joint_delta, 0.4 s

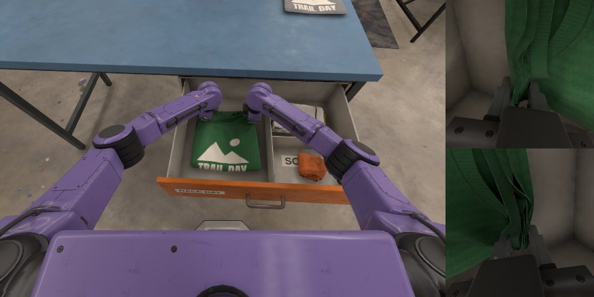R joints 53 19 112 63 -114 -81 -21, 633 -126 635, 30 -1 -95, 95 -5 30, 30. L joints 62 6 97 48 -112 -82 -21, 644 82 636, 32 18 -93, -95 11 -30, 30. Torso joints 649. Base. Head 0 63. Camera 113 0 1345, 45 0 -89, 0 -100 0

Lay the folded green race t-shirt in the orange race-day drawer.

R510491497480493515490515 L508480498461499519480515 B500500500
